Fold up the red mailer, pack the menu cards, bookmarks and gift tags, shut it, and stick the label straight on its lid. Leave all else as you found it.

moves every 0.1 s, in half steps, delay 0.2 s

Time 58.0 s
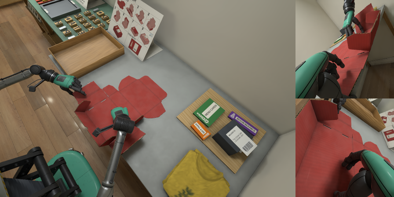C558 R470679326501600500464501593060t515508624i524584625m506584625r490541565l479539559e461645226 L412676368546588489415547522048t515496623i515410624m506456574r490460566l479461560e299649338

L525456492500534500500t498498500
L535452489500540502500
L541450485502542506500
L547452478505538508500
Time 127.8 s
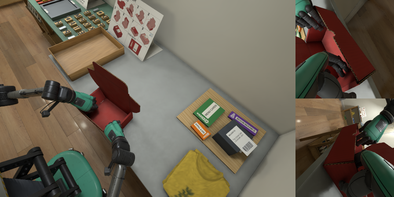C558 R472676316523581555419484557004t513533622i522552624m506552625r490544555l478542551e459643199 L431670350497579561415466541044t515491624i524429625m506435625r490460566l479461559e338653347

L496514506504504494500r500500497l500499498
L496510506499504492500
L497510508495506492500
L497510508491508493500
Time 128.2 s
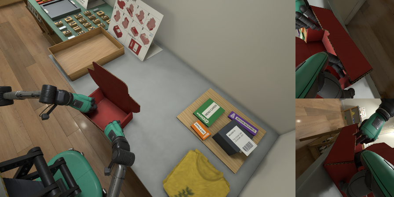C558 R472676316523580555419484557004t513533622i522552624m506552625r490544555l478542551e459643199 L430672350504577564414470541032t515482624i524433625m506436624r490460564l478460557e332653347

L495512510491508493500
L495512510489510491500
L496508506483518481500
L500506504476524474500
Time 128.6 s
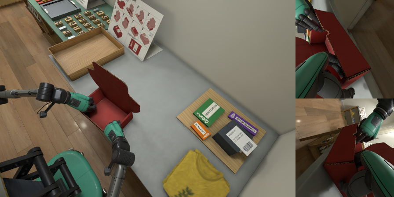C558 R472676316523580555419484557004t513533622i522552624m506552625r490544555l478542551e459643199 L430672351514580559415479549033t515482624i524432625m506434625r490460563l478460557e325652347

L500502504478524474500t500495499i500505499m500507499
L498500506482518479500i500506499
L498500506487512485500t500495499i499506499m500506499r500499499
L499500508489510489500t500495499i499506499m500506498l501500499
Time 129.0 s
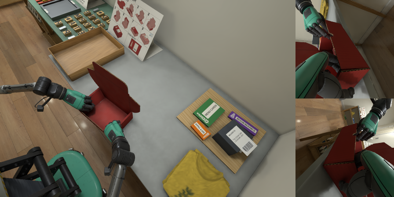C558 R472676316523581555419484557004t513533622i522552624m506552625r490544555l478542551e459643199 L430673351535582544422500562028t516479624i524433625m506437625r490460563l478460557e315648348

L499502508491508493500t500494499i499506499m500507498
L499502508494506494500t500494499i500507499m500507498r500500499e488496499
L499500508494504494500t500494500i499508499m499509498l500500499
L499500508494504494500t500494499i499509498m499510497
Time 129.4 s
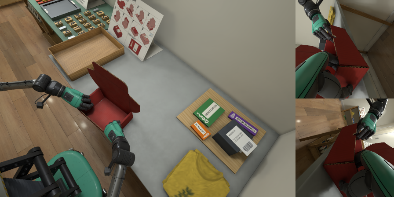C558 R471676316523580555419484557004t513533622i522552624m506552625r490544555l478542551e459643199 L429673351545582536427510568019t516472623i524436625m507439625r490459562l479460556e309645349

Lt500493498r500500499
Lt501493498i499510497m500511495
L500502506500500500500t501492498l500499499
Lt501491498i498511497m499512495r500499499
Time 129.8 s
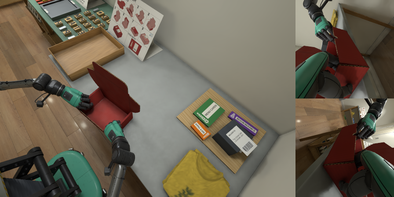C558 R471676316523580555419484557004t513533622i522552624m506552625r490544555l478542551e459643199 L429673351548581533429514569018t516471623i524437626m507440626r490459561l478460555e308644349

Lt501490497i498511496m499512494
Lt501488497
Li499512496m499513494r500500499l501500499
Lt501486496
Lt501485496i498513496
Lt501484495m499514493
Lt501483495i498514495m499515493r499499499l500500499
hold
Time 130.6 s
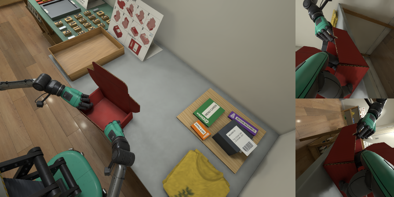C558 R471676316523580555419484557004t512533622i522552624m506552625r490544555l478542551e459643199 L429673351548581533429514569017t516471623i524437626m506440626r490459560l479459554e308644349

Lt502481494i498515495m499516492
hold
Lt502479492i497516494m499517491r500500499
hold
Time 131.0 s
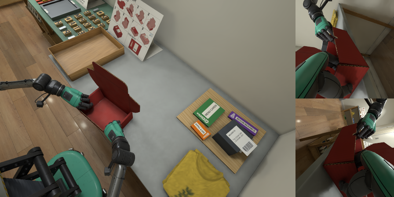C558 R471676316523580555419484557004t512533622i522552624m506552625r490544555l478542551e459643199 L429672351548581533429514569016t516470623i524438626m507441626r490458559l478459553e308644349

Lt502478491i497517493l500499499
Lt502477491m497518490r500499499
Lt502476491i498518493m497519490
Lt502475490
L500500506t503474490r500500499l500500499
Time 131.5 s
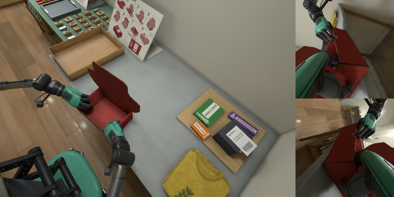C558 R471676316523580555419484557004t512533622i522552624m506552625r490544555l478542551e459643199 L429673351548581533429514569015t516470623i523439625m507442625r490457558l478458552e308644349

Lt503473489m498517490
Lt503468487i496519493m498522490r500500499
L502500504t503473489i497515495m497519492r500499499
Lt502481494i498509498m497513495r500499499
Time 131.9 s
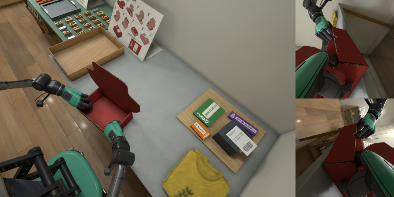C558 R472676316523580555419484557004t513533622i522552624m506552625r490544555l478542551e459643199 L429673352547582533429514569003t516466622i523447623m508448623r490457557l478458551e308644349

L504502504t503478491i498511495m498514492
L504508504498500498500i498510495m500514492
L504514504498502496500t503479492i499509496m501513493
L504518502t502481493i499508497m498512494
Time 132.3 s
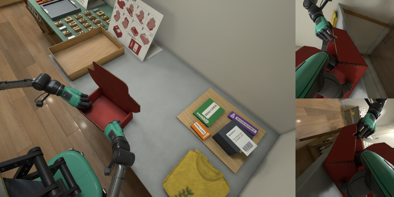C558 R471676316523581555419484557004t512533622i522552624m506552625r490544555l478542551e459643199 L429673351548581532429515569003t515467623i522448624m507449625r490457556l478458551e307644349

L504524502t502482494i499507497m498511494
L504528504t503484494m499510494
L506530504
L504536504t503484495i499506497m499510495
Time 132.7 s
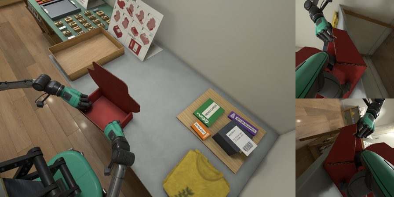C558 R471676316523580555419484557004t512533622i522552624m506552625r490544555l478542551e459643199 L429673351550580532430516570003t514467622i522448624m506448625r490456556l478458551e307644349

L504538504496500504500t503485495
L504538504t503485496i499506498
L504538504
hold
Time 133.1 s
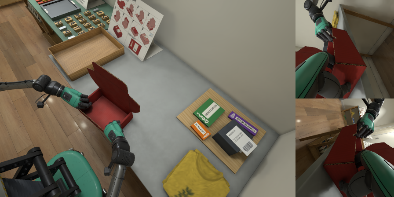C558 R471676316523580555419484557004t512533622i522552624m506552625r490544555l478542551e459643199 L429674351551580533430516569004t513468622i522448623m507449625r490456556l478458551e307644348

hold
R502524500 L504526504
R502514500 L502516504
R502502500 L502504504
R506492502 L502494504
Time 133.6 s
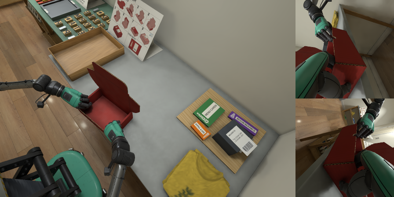C558 R471676316522581554419484557004t512533622i522552624m506552625r490543555l478542551e460643199 L429674351550580532430516569004t513468622i522449624m507449625r490456555l478458551e307644349

R516486501500510500500 L513488507498504500500
R526486498500520500500 L521486512500508500500
R520494496500516500500 L529490518500512500500
R512498497t503513496m499488493 L534496520500514500500t501487496
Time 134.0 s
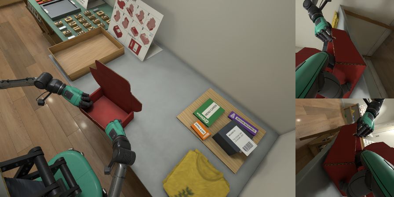C558 R474673316525582552423484562004t513535622i523553624m506554626r490543556l478542551e460642198 L431672353550581530432516571004t515466623i523447625m507447626r490456556l478458551e310644351

L523500514500510500500
Rt503511497i499494498m500490495
Rt503508498i500496498m500492496 Lt501490497i499506498m498510495
L500500498t501493498i499504498m498508496
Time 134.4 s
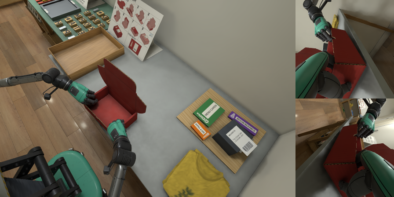C558 R476673316527581551425485564004t513534623i523553624m505553625r490543556l478542551e460641198 L436671355552582526437516576004t514467623i523447624m507448626r490456556l478458551e315645353

hold
Ri499496499
R500502498 L498500500t501492498
Rt502511497i499494498m499491496 L498498498t501489497i499507498m500511495
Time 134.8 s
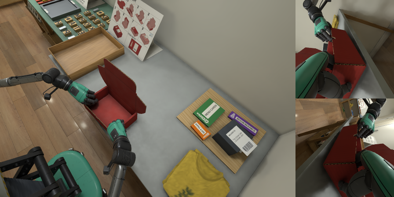C558 R476673316527581551425485564005t513533623i523553624m506553625r490543556l478542551e460641198 L436671355552581526437516576005t514468623i523447624m506448626r490456556l478458551e316645353

L498498498
hold
Ri498494498
Rt502513497i498493498m500489495 Lt500486496
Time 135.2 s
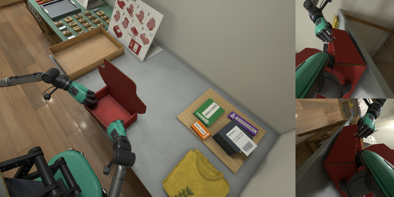C558 R476673316527581551425485564005t513533623i524553624m505553626r490543556l478542551e460641198 L436671355552581526437516576004t514468623i523448625m508449626r490456556l478458551e315644353

Rt502516495i498491497m500488494 Lt501483495i499508497m497512494 B502499502
Rt503517494 Lt501482494m497513493 B506495508
R502502500t502514495i498492496m499489494 Lt500486496i499507497m499512493 B512491516
Rt501512496i498493497m498490495 Lt501488497i498506498m501511494 B519486524
Rt502514496 B525482531
